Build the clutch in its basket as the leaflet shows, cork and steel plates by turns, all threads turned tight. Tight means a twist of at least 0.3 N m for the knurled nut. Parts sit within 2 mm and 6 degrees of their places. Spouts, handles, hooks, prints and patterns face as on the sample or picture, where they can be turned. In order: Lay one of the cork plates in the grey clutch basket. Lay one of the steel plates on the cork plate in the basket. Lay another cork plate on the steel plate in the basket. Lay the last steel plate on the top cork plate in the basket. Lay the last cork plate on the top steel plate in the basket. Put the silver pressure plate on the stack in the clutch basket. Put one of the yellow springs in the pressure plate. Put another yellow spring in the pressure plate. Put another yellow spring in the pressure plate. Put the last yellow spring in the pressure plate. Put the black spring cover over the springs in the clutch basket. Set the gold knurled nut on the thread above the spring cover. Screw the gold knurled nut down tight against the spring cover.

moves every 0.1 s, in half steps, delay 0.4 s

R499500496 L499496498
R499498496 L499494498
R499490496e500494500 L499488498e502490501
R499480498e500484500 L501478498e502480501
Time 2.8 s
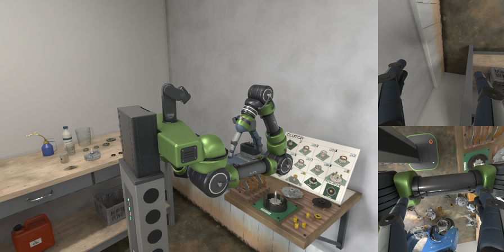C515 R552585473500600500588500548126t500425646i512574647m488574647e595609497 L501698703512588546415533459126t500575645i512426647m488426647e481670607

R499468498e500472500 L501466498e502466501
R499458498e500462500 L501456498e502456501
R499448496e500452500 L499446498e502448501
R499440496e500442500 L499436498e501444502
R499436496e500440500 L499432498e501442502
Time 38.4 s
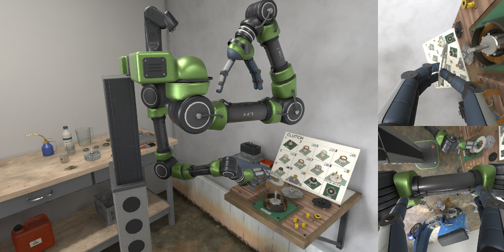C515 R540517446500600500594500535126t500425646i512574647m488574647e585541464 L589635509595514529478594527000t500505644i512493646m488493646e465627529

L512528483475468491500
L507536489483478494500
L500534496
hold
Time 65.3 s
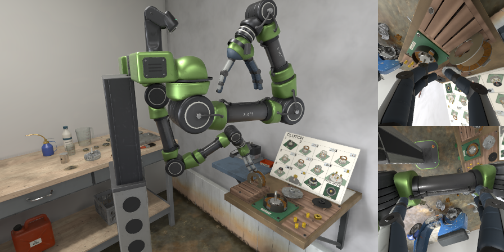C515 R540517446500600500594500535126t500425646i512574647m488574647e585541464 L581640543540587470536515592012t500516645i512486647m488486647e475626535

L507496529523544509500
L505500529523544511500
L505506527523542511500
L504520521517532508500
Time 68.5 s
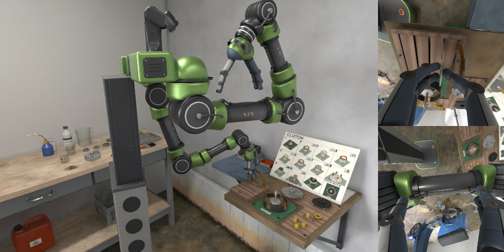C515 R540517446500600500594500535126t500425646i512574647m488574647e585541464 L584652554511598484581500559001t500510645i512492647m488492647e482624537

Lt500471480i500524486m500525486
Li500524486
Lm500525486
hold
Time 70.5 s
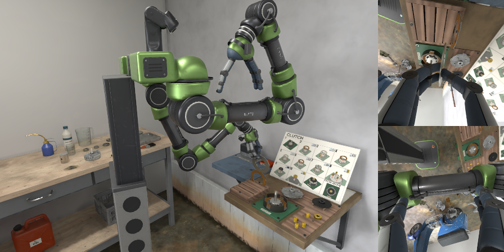C515 R540517446500600500594500535126t500425646i512574647m488574647e585541464 L588622548527590465578501563000t500506644i512494646m488494646e490621540

L497512473467462486500
L497512473467464486500
L499512474467464486500
L497512473467464486500
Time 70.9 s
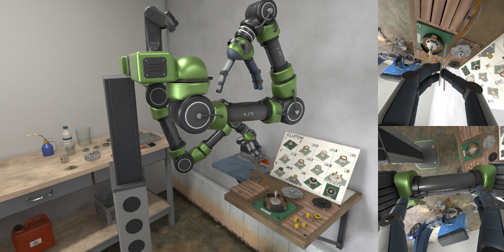C515 R540517446500600500594500535126t500425646i512574647m488574647e585541464 L589621542544578455562509578000t500506644i512494646m488494646e482624538

L497514471467462488500
L497512471467462488500
L499512472467462486500
L499512474469462486500
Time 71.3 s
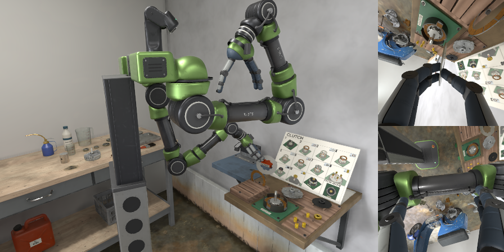C515 R540517446500600500594500535126t500425646i512574647m488574647e585541464 L589623538557567453548519586000t500506644i512494646m488494646e475625536

L497512471469462486500
L497512471467462486500
L497512471467462486500
L499512472467462486500
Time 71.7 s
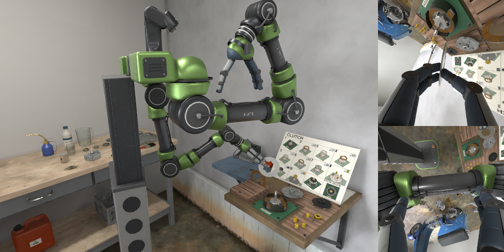C515 R540517446500600500594500535126t500425646i512574647m488574647e585541464 L590625534572554455531533589000t500506644i512494646m488494646e467627534

L499512472467462488500
L499512472467464488500
L499512470467464488500
L499512470467462486500t500474483m500526484
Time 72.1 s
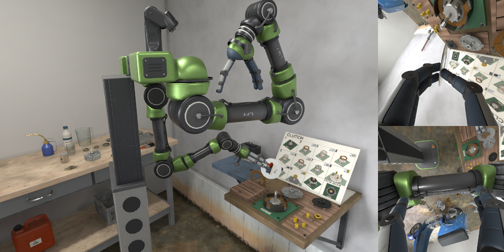C515 R540517446500600500594500535126t500425646i512574647m488574647e585541464 L590627530584541464514547587000t500506644i512494646m488494646e460627533

L499512470467462486500
L499512470467462486500
L499510472467462486500
L499512470467462486500
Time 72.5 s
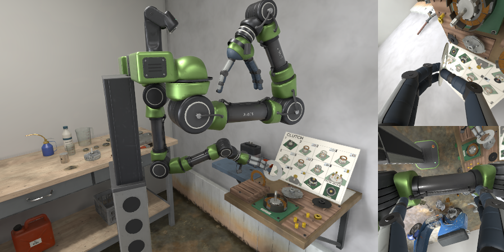C515 R540517446500600500594500535126t500425646i512574647m488574647e585541464 L590629525593529477500562579000t500506643i512494646m488494646e456627533

L501510470467462488500
L501510470467464488500
L501510470467464488500
L501510472469462486500
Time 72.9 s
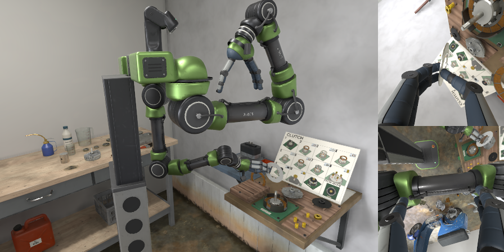C515 R540517446500600500594500535126t500425646i512574647m488574647e585541464 L591631520598518496489577563000t500506643i512494646m488494646e457627533

L501510470469462486500
L501510470469462486500
L501510470467464488500
L501510470467464488500
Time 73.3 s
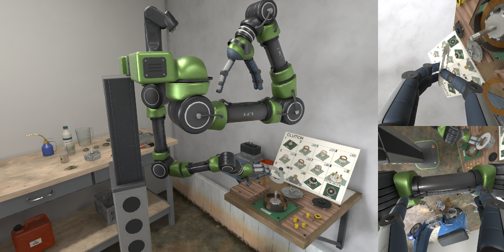C515 R540517446500600500594500535126t500425646i512574647m488574647e585541464 L591633516598512514483588544000t500506643i512494646m488494646e461627531

L501510472467462488500
L501512472467462486500
L501516470469462486500
L501522472471466489500
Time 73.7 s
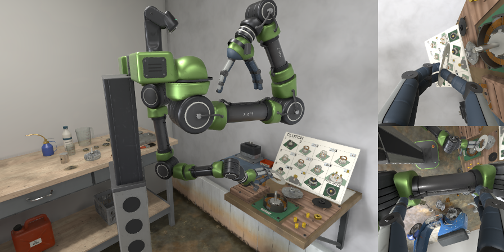C515 R540517446500600500594500535126t500425646i512574647m488574647e585541464 L592635512595509531482595526000t500506643i512494646m488494646e466627529

L500532480477474491500t500475485i500526485
L499536490
L498528496
L498514500498498500500
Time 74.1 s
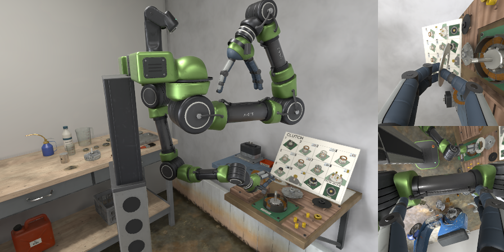C515 R540517446500600500594500535126t500425646i512574647m488574647e585541464 L592637507587510549486599505000t500506643i512494646m488494646e473625524

hold
hold
hold
hold
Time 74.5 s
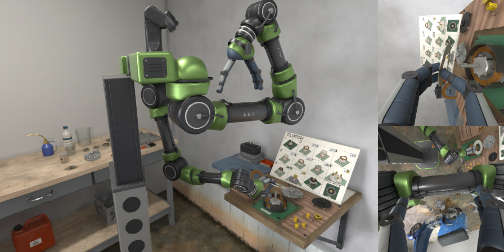C515 R540517446500600500594500535126t500425646i512574647m488574647e585541464 L593643505581512557490599493000t500506643i512494646m488494646e477624521

hold
L496498500500500498500
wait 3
L498512502
L500526500
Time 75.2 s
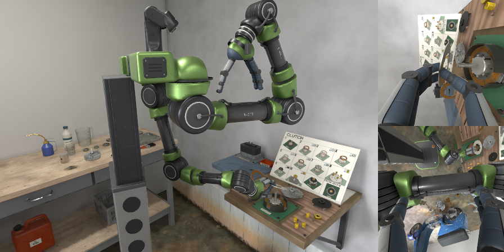C515 R540517446500600500594500535126t500425646i512574647m488574647e585541464 L593643505581513558490599493000t500506643i512494646m488494646e477624520

L500548500502498498500
L502560500504498496500
L500560500
L500550500
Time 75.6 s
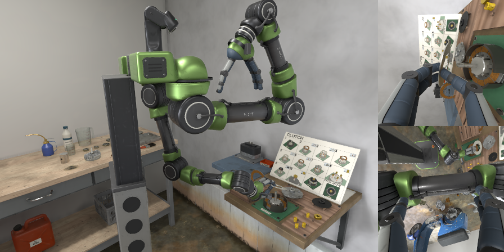C515 R540517446500600500594500535126t500425646i512574647m488574647e585541464 L593645505581512558490599493000t500506643i512494646m488494646e477624521

L498538500500500498500
L498530500
L496526502
L498524502i500526484m500527483
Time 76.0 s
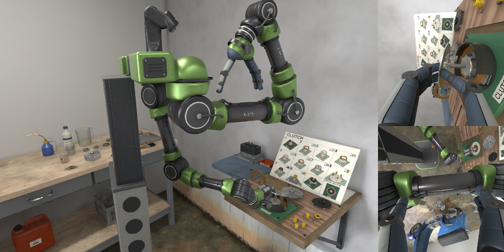C515 R540517446500600500594500535126t500425646i512574647m488574647e585541464 L593655505580510559492600495000t500506643i512494646m488494646e478624520

L498524502
L498522502
hold
Lt500481490i500521489m500521488
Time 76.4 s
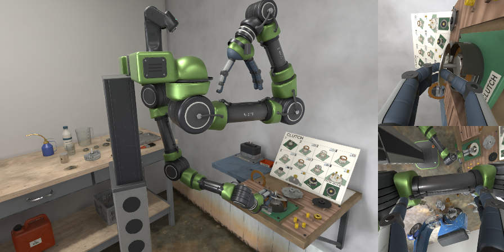C515 R540517446500600500594500535126t500425646i512574647m488574647e585541464 L593660505580509559492600495000t500506643i512494646m488494646e478624519

L498500500498500504500t500493497i500507497m500508497
L498498500493500509500t500501500i500499500m500499500
L500496502490500513500t500502500i500498500m500498500
L500496502488500515500t500503500i500497500m500497500
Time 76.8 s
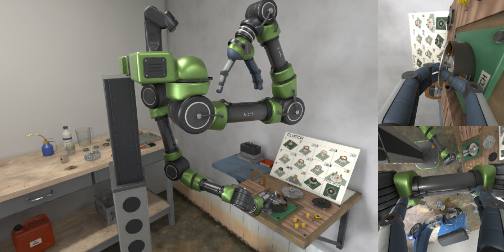C515 R540517446500600500594500535126t500425646i512574647m488574647e585541464 L593663505580510559492600495000t500506643i512494646m488494646e478624519

L500494502488500517500t500503499i500496499m500496499
L500496502488500517500t500512500i500489500m500489500
L500494502488500517500t500514501
L500496502488500517500t500513501
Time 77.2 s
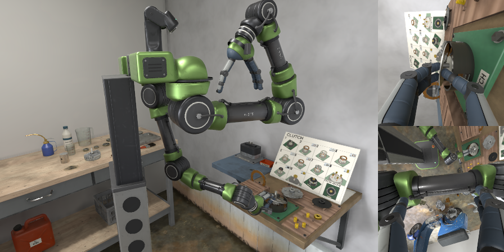C515 R540517446500600500594500535126t500425646i512574647m488574647e585541464 L593663505579517558486599490001t500510644i512491647m488491646e479624520

L500496502488500517500t500508501
L500498502488500517500
L500498502488498517500m500499500
L500500502488498517500t500500501
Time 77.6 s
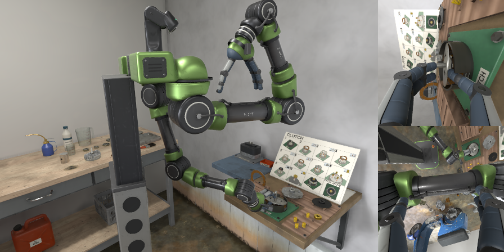C515 R540517446500600500594500535126t500425646i512574647m488574647e585541464 L594663505577529557476596483025t500524645i512481647m488482646e480624520

L500504502488500517500t500498500
L498504502488500515500t500497500
L494506497488500513500t500497500
L489504493491500511500t500498500
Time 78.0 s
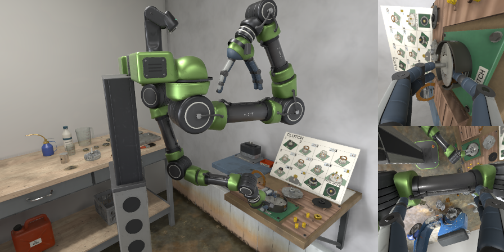C515 R540517446500600500594500535126t500425646i512574647m488574647e585541464 L594663505574540555467592477030t500528646i512480647m488480647e482623520

L483504490t500498500
L481502490497500506500
L481504490
L481502488
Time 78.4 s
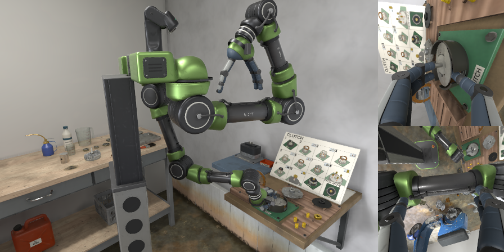C515 R540517446500600500594500535126t500425646i512574647m488574647e585541464 L593664505570549552460587471026t500523646i512480647m488480647e484623520

L479502488
L479500488
L483500492
Lt500499500
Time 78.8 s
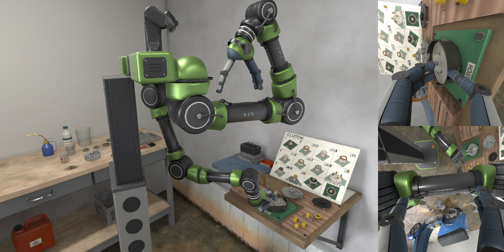C515 R540517446500600500594500535126t500425646i512574647m488574647e585541464 L591665503569552551458586470024t500521645i512480647m488480647e483623520

hold
L498498500
hold
hold
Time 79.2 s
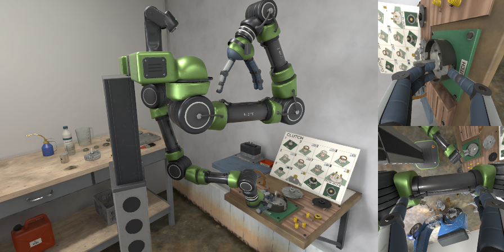C515 R540517446500600500594500535126t500425646i512574647m488574647e585541464 L588665501569552551458586470024t500522646i512480647m488480647e481623520

hold
L487490492
L473478487500502500500t500496500i500504500m500504500
L454454495506510501500t500495500i500505500m500505500
L444432512514522502500m500505500
L444420530520532500500t500493497i500505498m500505498
L451422543524536501500t500499500i500501500m500501500
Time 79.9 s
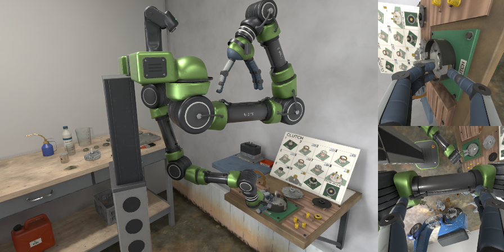C515 R540517446500600500594500535126t500425646i512574647m488574647e585541464 L587664500569552551458586470023t500521645i512480647m488480647e480623520

L464436548526538501500
L476452550528540503500
L487466547528540503500
L491476545528540503500
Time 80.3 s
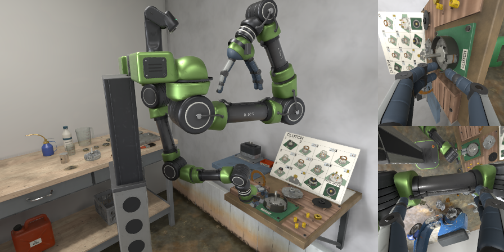C515 R540517446500600500594500535126t500425646i512574647m488574647e585541464 L580656501573549547455587479013t500515645i512486646m488485646e474625523

L495482544528540501500
L497488544528542501500
L501492542528542501500
L503494545528542503500
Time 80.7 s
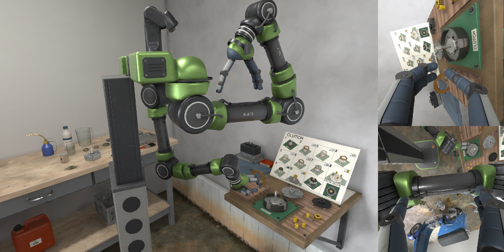C515 R540517446500600500594500535126t500425646i512574647m488574647e585541464 L576646509582544536451587503013t500516645i512485647m488485647e465627529

L505496543528540503500
L505496543526540503500
L505496543526540501500
L505496543526542501500
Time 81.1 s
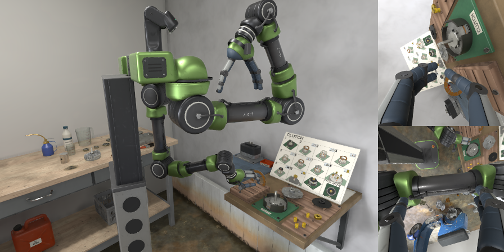C515 R540517446500600500594500535126t500425646i512574647m488574647e585541464 L576644516589541522454584528013t500516645i512485647m488485647e458627533

L505496543528542501500
L505494543528542501500
L505496543528540503500
L505496543528540503500
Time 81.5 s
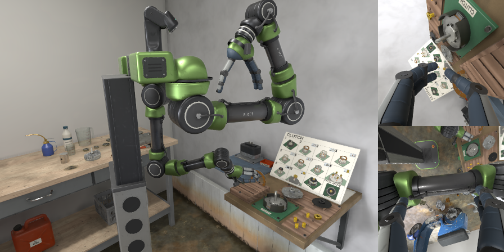C515 R540517446500600500594500535126t500425646i512574647m488574647e585541464 L577643522591541507462578550013t500516645i512485647m488485647e453627534

L507496543528540503500
L507496543528542501500
L507494543528542501500
L507494543528542501500
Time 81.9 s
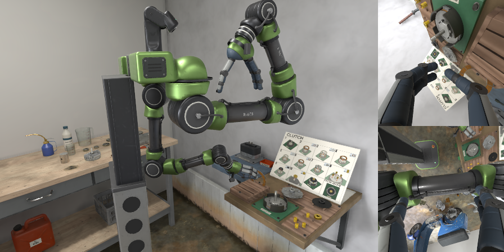C515 R540517446500600500594500535126t500425646i512574647m488574647e585541464 L579643530590542489477566571013t500516645i512485647m488485647e449627534

L507494543528540503500
L507496541526540503500
L507496541528542503500
L507494541528542503500
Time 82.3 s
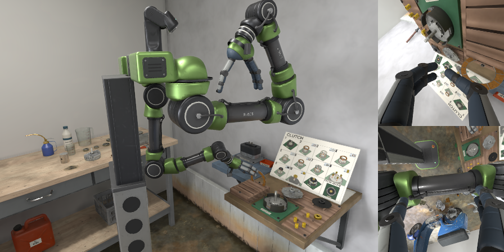C515 R540517446500600500594500535126t500425646i512574647m488574647e585541464 L580642537585546475496554584013t500516645i512485647m488485647e450627532

L507494543528542503500
L507494543528542501500
L507496543528542501500
L507494541528542503500
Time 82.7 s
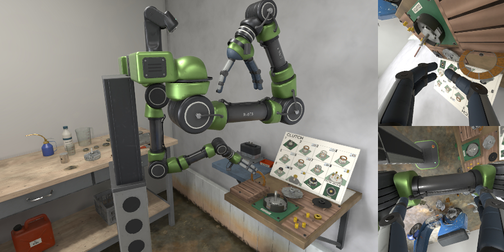C515 R540517446500600500594500535126t500425646i512574647m488574647e585541464 L582642544577553463516541590013t500516645i512485647m488485647e454627532

L507494541528540503500
L507494541526540503500
L507494541526542503500
L508494539528542503500
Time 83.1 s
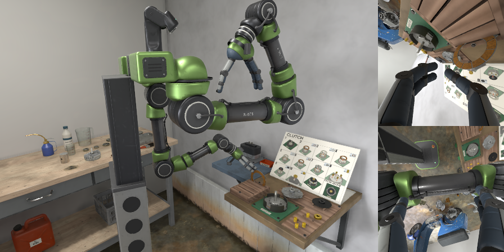C515 R540517446500600500594500535126t500425646i512574647m488574647e585541464 L583642550566560455537527589013t500516645i512485647m488485647e462627534

L508494539528542501500
L508496539528542501500
L510500539526542501500
L508508537526538503500
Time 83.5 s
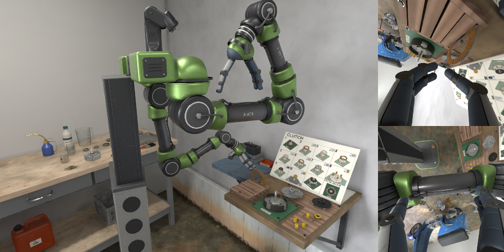C515 R540517446500600500594500535126t500425646i512574647m488574647e585541464 L584641557553568450557515581013t500516645i512485647m488485647e470626538

L505522527520528502500
L502532516512516501500
L499526506
L498514502502502500500
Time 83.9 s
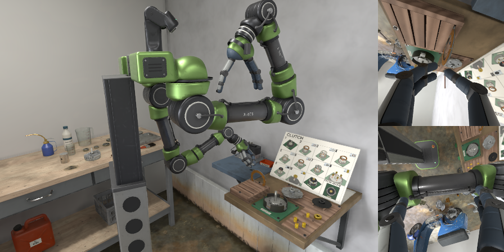C515 R540517446500600500594500535126t500425646i512574647m488574647e585541464 L585641564540577450575504566013t500516645i512485647m488485647e478624543

hold
hold
hold
hold
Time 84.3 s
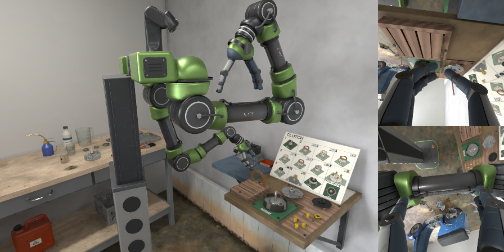C515 R540517446500600500594500535126t500425646i512574647m488574647e585541464 L586646567535580452581500559013t500516645i512485647m488485647e479624544

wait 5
L498498498
hold
hold
L501508494
L503518490
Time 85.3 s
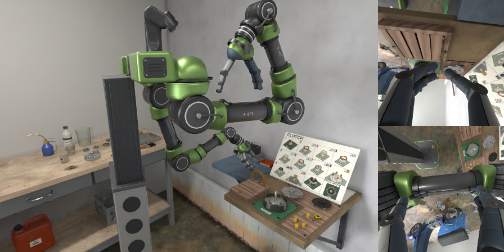C515 R540517446500600500594500535126t500425646i512574647m488574647e585541464 L586646567534581452581501559013t500516645i512485647m488485647e479624544

L508528487
L510532487500500498500
L510532487
L508528487
L503518490
L501510494
